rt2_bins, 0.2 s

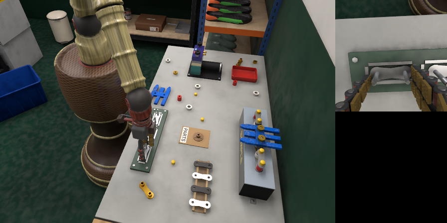R 387 -450 846, 1 0 -100, 7 100 0, 67. Base. Camera 562 -970 1623, -11 69 -72, 99 16 0

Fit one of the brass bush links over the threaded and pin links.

0 128 128 138 128 128 128 125 128 128 128
